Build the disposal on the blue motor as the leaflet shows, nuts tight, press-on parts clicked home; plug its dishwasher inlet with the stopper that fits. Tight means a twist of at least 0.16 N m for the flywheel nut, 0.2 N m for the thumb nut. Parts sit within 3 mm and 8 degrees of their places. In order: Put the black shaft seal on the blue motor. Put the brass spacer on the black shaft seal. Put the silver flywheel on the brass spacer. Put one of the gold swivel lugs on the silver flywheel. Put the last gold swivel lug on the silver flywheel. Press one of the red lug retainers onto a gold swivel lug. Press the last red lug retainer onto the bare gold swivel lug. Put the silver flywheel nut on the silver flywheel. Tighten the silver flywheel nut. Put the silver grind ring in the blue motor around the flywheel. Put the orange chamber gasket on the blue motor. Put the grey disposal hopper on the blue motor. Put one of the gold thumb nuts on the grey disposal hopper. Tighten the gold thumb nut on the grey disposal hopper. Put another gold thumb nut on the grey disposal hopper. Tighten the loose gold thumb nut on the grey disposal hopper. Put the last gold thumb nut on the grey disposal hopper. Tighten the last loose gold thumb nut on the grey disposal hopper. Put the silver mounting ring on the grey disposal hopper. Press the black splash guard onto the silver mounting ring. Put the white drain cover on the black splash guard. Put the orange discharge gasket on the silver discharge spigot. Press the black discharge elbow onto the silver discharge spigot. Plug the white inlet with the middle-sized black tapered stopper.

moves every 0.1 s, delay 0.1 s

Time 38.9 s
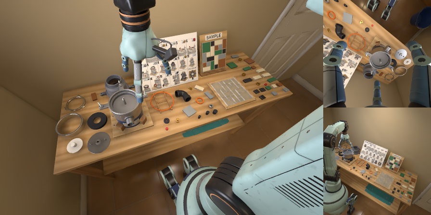C557 R486567323501600500410501457142t500418647i571541647m429541647e546504261

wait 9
R502504501500499500500t500501500i499500500m501500500
R512523506500494500500t500512500i490494500m510494500
R522544512500488500500
R527554515500486500500t500511499i491495499m509495499
R526555514501485500500t500507499i492495499m508495499
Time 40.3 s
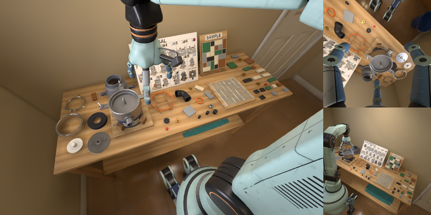C557 R491577325501600500414500449129t500428647i563536647m437536647e546504261

R523556512501485500500t500506500i496498500m504498500
R519558509501485500500t500505500i496498500m504498500
R514560507501485500500t500501501i490494501m510494501
R511562506501485500500t500499500i498499500m502499500
R509563505501486499500t500500501i496498500m504498500
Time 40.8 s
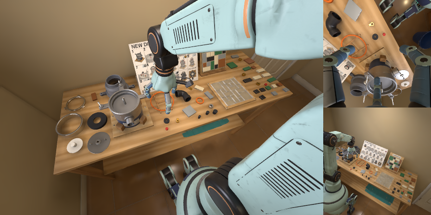C557 R502608331500600499431500427110t500436647i554531647m446531647e541505266

R507563504501486499500t500501500i504502500m496502500
R506559503501487500500
R505553502501490500500
R503532501501495500500
R501512500
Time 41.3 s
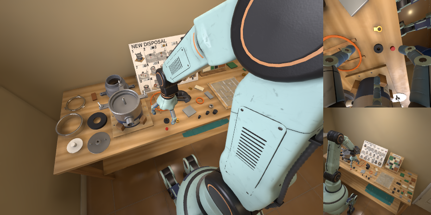C557 R505640333500600499451500413110t500437647i554531647m446531647e532511284

R500501500
hold
hold
hold
R500505499500501500500t500514499i491495499m509495499
R500509498500502500500
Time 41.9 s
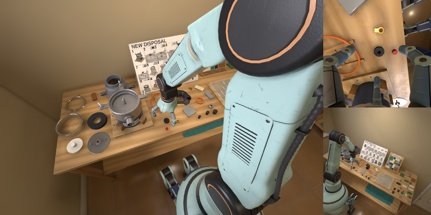C557 R506643333500600500452500412110t500437647i555531647m445531647e531512286

R500511498500502501500i491495500m509495500
R501511497500503501500t500504500i489494500m511494500
R501512497t500502500i489494497m511494497
R500513498500502500500t500503500i490494494m510494494
R500515500t500508497i490494489m510494489
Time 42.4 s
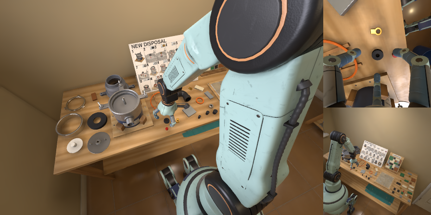C557 R506649332500600500448500414078t500451646i540523646m460523646e529514290

R500517500t500512493i490494489m510494489
R500518500t500512490i496498494m504498494
R500517500t500512489i496498496m504498496
R500511500t500503496
R500504499t500500499
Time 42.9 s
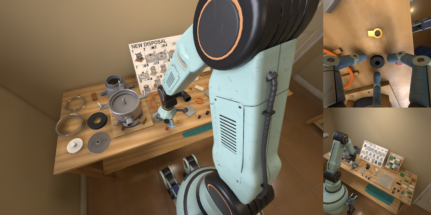C557 R506657332500600500447500415050t500466636i528516634m472516634e525518297

Rt500499500
Rt500501499
Rt500503499
R500502500t500502501i496498498m504498498
R500503500t500505500i491495496m509495496
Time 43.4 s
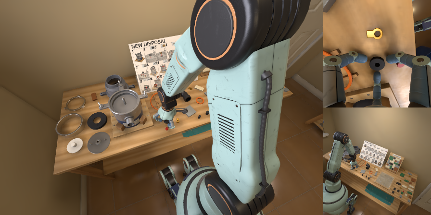C557 R506658332500600500447500415046t500468633i526515633m474515633e525519297

R500500500t500506499i489494495m511494495
Rt500506498i492495496m508495496
Rt500506496i496498498m504498498
Rt500506497i493496499m507496499
hold
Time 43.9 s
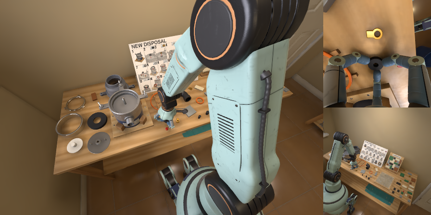C557 R506659332500600500447500415029t500474631i518510629m482510629e525519297

Ri493495498m508495498
R500500500t500503499i495497498m505497498
R500496500t500499501i500500501m500500501
R500490500t500498501i502501502m498501502
R500486500
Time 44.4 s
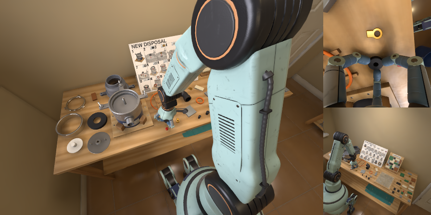C557 R506658332499600500447500415028t500474632i517510631m483510631e525518296

R500485500t500497500i508504501m492504501
R500484500t500497500i507504501m492504501
R500500500m494504500
Ri503502500
Rm499501500
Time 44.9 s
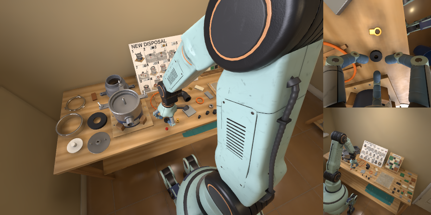C557 R506652332499600500447500415042t500470633i525514633m475514633e527515292

hold
hold
R500502500
R501510502
R502518503
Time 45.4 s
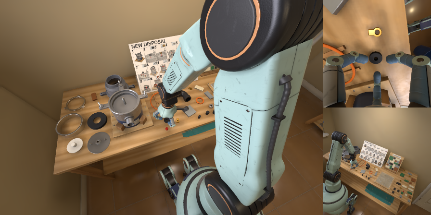C557 R506653332500600500447500415044t500470633i526515632m474515633e527516293

R501514502
hold
hold
hold
hold
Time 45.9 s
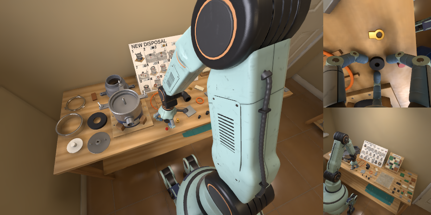C557 R506658332500600500447500415044t500470633i526515632m474515633e525519297

R500502500
R500504500
R500506500
R500500500
hold
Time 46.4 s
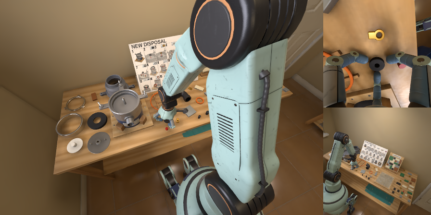C557 R506659333499600500447500415044t500470632i526515632m474515632e525519298

Ri500500501
hold
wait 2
R500492500
R500484500
R500480500
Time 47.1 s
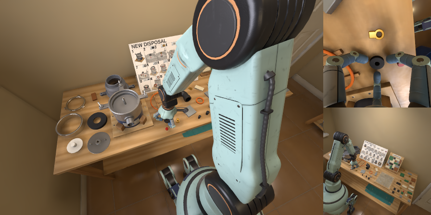C557 R506656332500600500447500415044t500470633i526515633m474515633e526518296

R500480500
R500481500
R500482500
R500489500
R499496500
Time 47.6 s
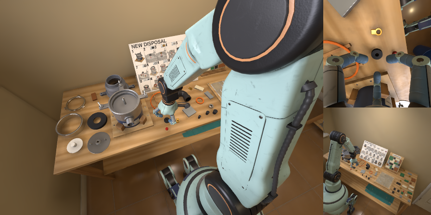C557 R506646332499600500447500415044t500470633i526515633m474515633e530513289

hold
R500500501
R501503500
R500513500500499500500
R500524501500498499500
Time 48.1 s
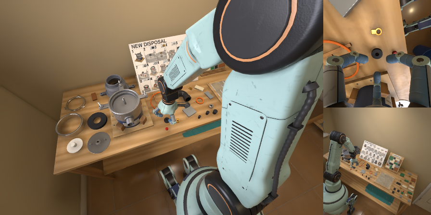C557 R506647332500600500447500415044t500470633i526515633m474515633e530513288

R500527501500498499500
R500522500500498500500
R501512499
R501503500
hold
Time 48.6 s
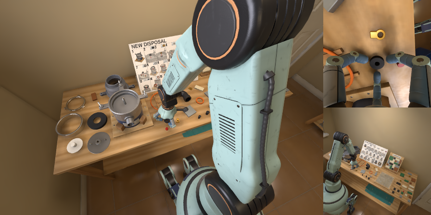C557 R506657332500600500450500413044t500470633i526515633m474515633e526518297

hold
R500502500
R500504500
R500505500
R500505500
R500500500
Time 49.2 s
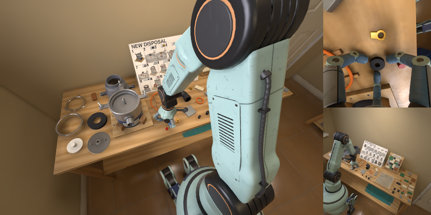C557 R506659333500600500450500413044t500470633i526515633m474515633e525519298

hold
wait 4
Rt500502500i499500500m501499500
Rt500506500i495498500m504497500
hold
Rt500505500i496497500m504498500
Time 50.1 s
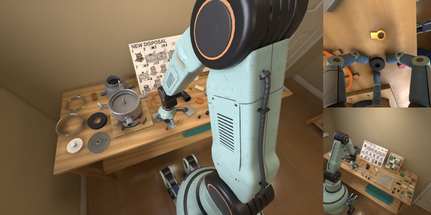C557 R506658333500600500450500413041t500472633i525515633m475514633e525519298

Rt500503500i496497500m505498500
Rt500503500i496497500m505498500
Ri496497500m504498500
Rt500499499i498499499m501499499
R500501500t500501498i496498497m504498497
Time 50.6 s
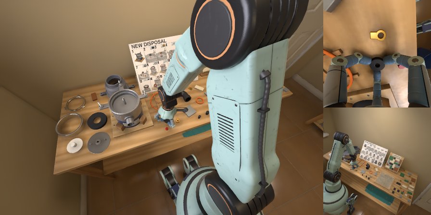C557 R506658333500600500450500413030t500477633i520512633m480512633e525519298

Rt500502498i495497497
hold
R500501500i496498498
hold
R500501500
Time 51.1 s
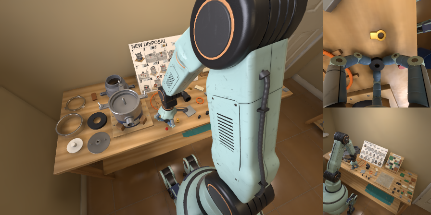C557 R506659333500600500450500413029t500477632i519511632m480511632e525519298

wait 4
R500495500
R499489497
R497478486
R494468476
R492459470
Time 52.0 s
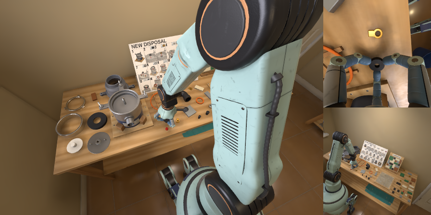C557 R506654330500600500450500413029t500477632i519511632m480511632e527516293

R490454469
R485451476
R479449485
R473451497
R467454507
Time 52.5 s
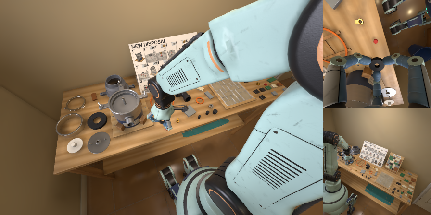C557 R499629317500600501450501413029t500477632i519511632m481511632e539506270

R463459515
R459463520499500501500
R455471524i497498498m503497498
R453479526
R449485528
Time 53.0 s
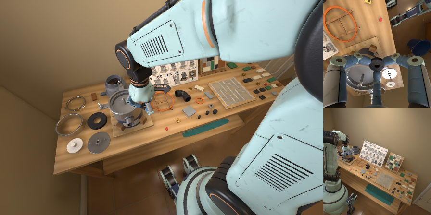C557 R479608325500600501450501414029t500477632i519511632m480511632e536507272

R450491527
R458500524
R468507518
R482507510
hold
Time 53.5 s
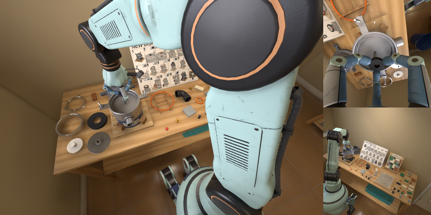C557 R456605338501600500450500414029t500477632i519511632m480510632e519515285

Rt500501499i498498499m503499499
Rm502499499
R500501500
R500506500i498499499
R500512500
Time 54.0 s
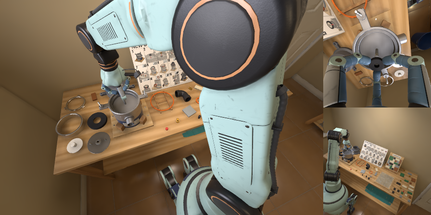C557 R454606338500600500450500414030t500476632i520510632m480510632e518516286

R500515500
R500515500
R500509500
hold
hold
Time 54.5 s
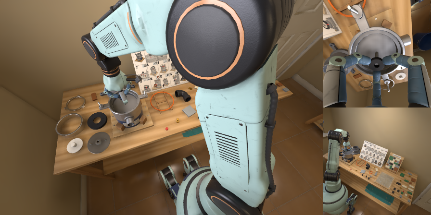C557 R454612338500600500450500414030t500476632i520510632m480510632e516517288

hold
R500501500
R500503500
R500505500
R500506500
R500506500
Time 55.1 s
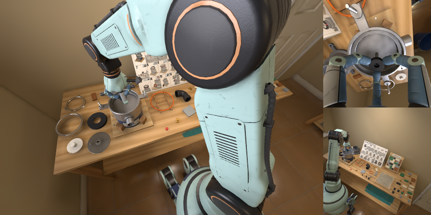C557 R454614338500600500450500414030t500476632i520510632m480510632e516517288

R500505500
R500505500
R501505500
R501505500
R500505500
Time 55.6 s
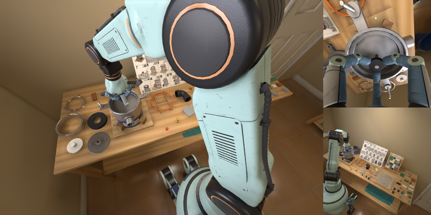C557 R454616338500600500450500414030t500476632i520510632m480511632e515518288

R500506500i498498499m503498499
R500506500i499498499m502498499
R500505500
R501505500
R501505500
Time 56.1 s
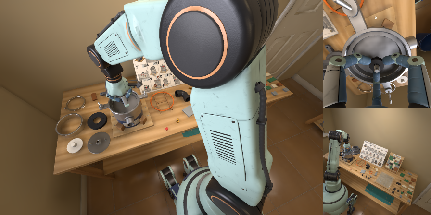C557 R454619338500600500450500414030t500476632i520510632m480510632e514518289

R500500500
Rm503498499
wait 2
Ri498499499
hold
Rm502499499
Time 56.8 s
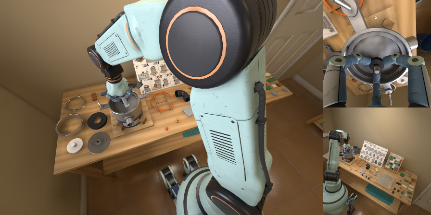C557 R454620338500600500450500414030t500476632i520510632m480510632e514518289

R501501500i499499500
R501503500
R500505500t500501500
R500506500t500502500i498498499m503498498
R500505500m504498498
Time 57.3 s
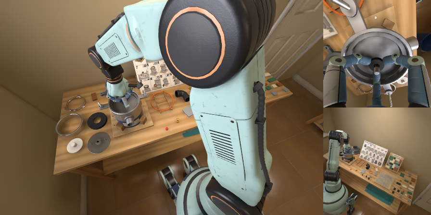C557 R454621338500600500450500414030t500476632i520510632m480510632e514519290

R500505500t500501500m503499499
R501505500
R501505500
R500505500
R500505500t500502499m503498498
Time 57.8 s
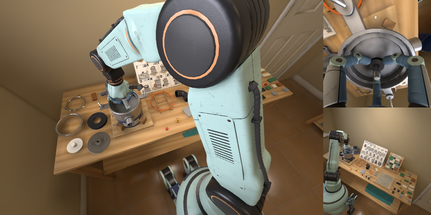C557 R454623338500600500450500413030t500476632i520510632m480511632e513519290

R500505500m503497498
R501505500499501500500i499499499m502498498
R501504500m502498499
R500500500500500500500t500501500i498499500m503498499
hold
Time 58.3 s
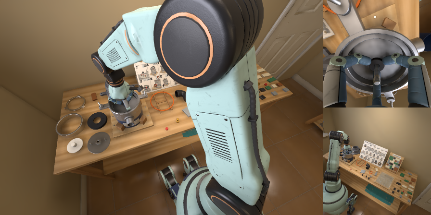C557 R454625339500600500449499414029t500477631i520510631m480510632e513520291

Ri498498499
Rt500502499m503498498
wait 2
Rt500501500i499499500m502499500
Rt500500501i499500500m500500501
R500499500t500498500i502501500m498501500
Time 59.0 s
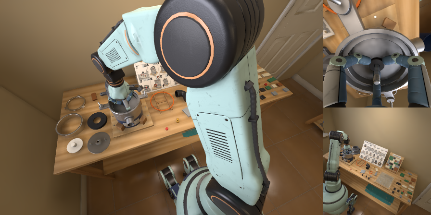C557 R454625338500600500449500414029t500476632i520510632m480510632e513520291

Rt500496500i504502500m496502500
R500500500t500496500
Rt500497500i503502500m497502500
Ri502502500
hold
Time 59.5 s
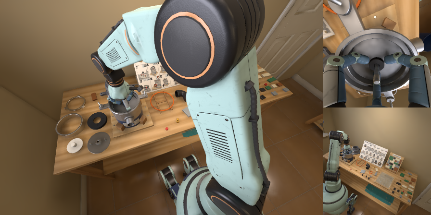C557 R454625338500600500449500414039t500472632i524512632m476513632e513520291

R500497500m500501500
R500492500m500501500
R500484500
R500475500i500501500
R500470500
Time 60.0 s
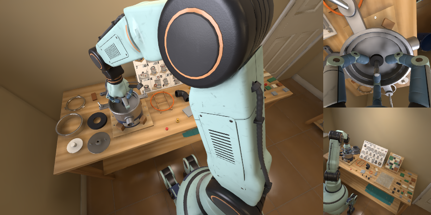C557 R454620338500600500449500414040t500471632i525514632m476514632e514519290

R500467500
R500471500
R500486500
R500497500
hold
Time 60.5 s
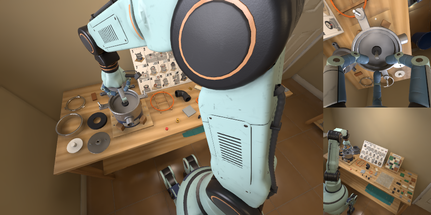C557 R454607338500600500449500414041t500471632i525514632m476514632e517516287

hold
R525495507500506499500t500495504i509505509m491506509
R549490514500513499500t500487512i518510514m482510514
R559488517500516500500t500469514i525514512m475514512
R560489517500516500500t500471509i522513506m478513506
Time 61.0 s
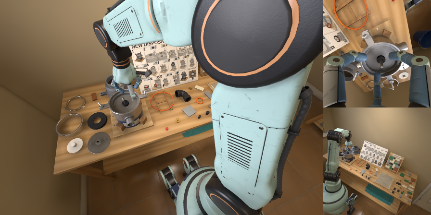C557 R468605342500600500439500421064t500463640i536521643m464521643e523513285

R560489517500516500500t500480503
R559491517500516499500
R559496517500516499500t500497500
R559503517500516499500t500499500
R558510517500516499500m499500500
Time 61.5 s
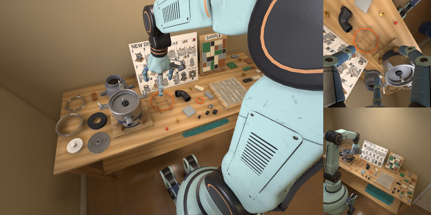C557 R500601351499600500418499442109t500437647i554531646m446531647e535508279

R557514517500516499500
R558518517500516499500
R559519517501516498500
R558519516501516498500
R559518516500517499500
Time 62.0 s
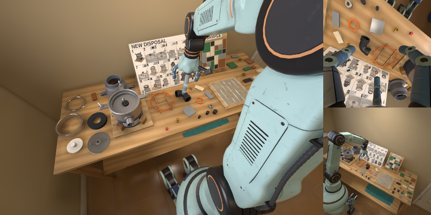C557 R530609360500600500405500469109t500437647i554531646m446531647e538509282

R558519517500516499500
R559519518501516499500
R558519517501516499500
R558519516500516499500
R559519516500516499500
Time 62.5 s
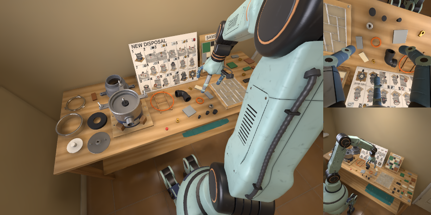C557 R562619369499600500400499498109t500437647i554531646m446531647e545514294

R557519517501516499500
R557519517501516499500
R559519517500516499500
R558519516500516499500
R557519516501516499500
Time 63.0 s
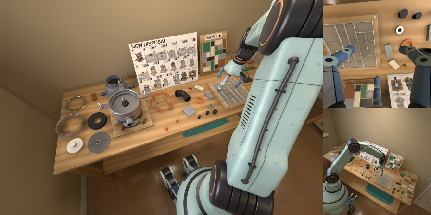C557 R593629378499600499404500528109t500437647i554531646m446531647e559524308

R558519516501516499500
R558519517500516499500
R558520517500516499500
R553518515501515499500
R533511509501509499500
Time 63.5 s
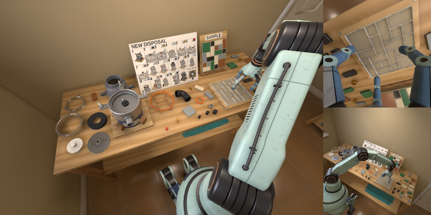C557 R624639386500600499416500555109t500437647i554531646m446531647e577541320

hold
hold
R499500501
hold
hold
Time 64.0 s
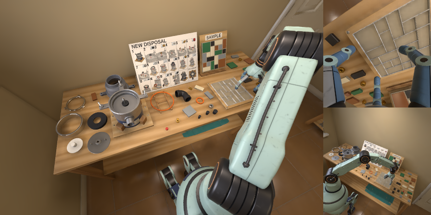C557 R629641388500600500419500559109t500437647i554531646m446531647e583546322

B501497499
B504491497
B506484494
B508478492
B510473490
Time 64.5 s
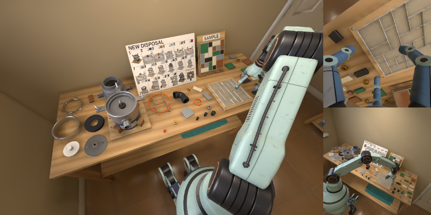C557 R629641388500600500419501559109t500437647i554531646m446531647e582546322

B512469489
B513467488
B514465487
B513465487
B512466488
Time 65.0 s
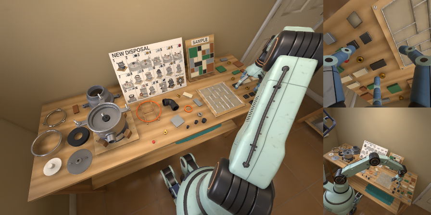C557 R629641388500600500419500559109t500437647i554531646m446531647e581546321

B512468489
B511473490
B509477491
B507482493
B504488496
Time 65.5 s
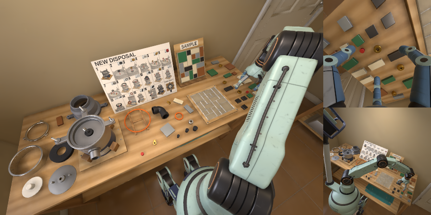C557 R629641388500600500419500559109t500437647i554531646m446531647e582547321

hold
hold
hold
hold
hold
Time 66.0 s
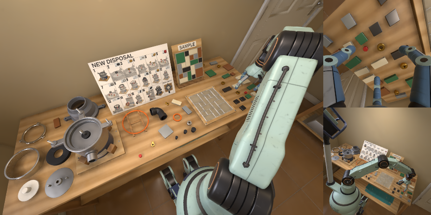C557 R629641388500600500419501559109t500437647i554531646m446531647e583546323

hold
hold
R502504499
R504508499
R503507499
R501503500
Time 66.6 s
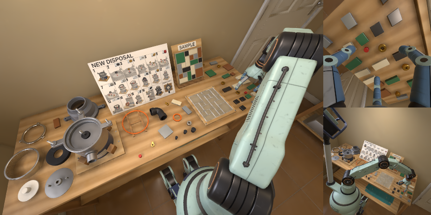C557 R630643388500600500419500559109t500437647i554531646m446531647e583547323

R500500500
hold
R500501500500501500500t500506500i494496500m505497500
R497503498500506501500t500512500i489493500m511494500
R494506496500511501500i489493500
R493507496501513500500t500508500i489494500m511494500
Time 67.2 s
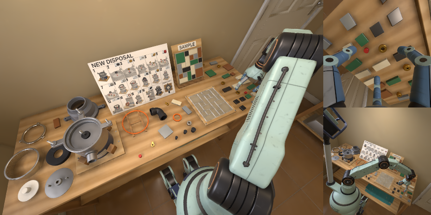C557 R630644387500600500422500562099t500443647i549528646m450529647e584548323

R493507496501513500500t500504500i489494496m510494497
R493507496500513500500t500503500i489494493m510494494
R494509496500512500500t500505500i488493487m510494490
R495517497500509500500t500511493i490494489m511494488
R498524499500504500500t500512491i492495493m510494492
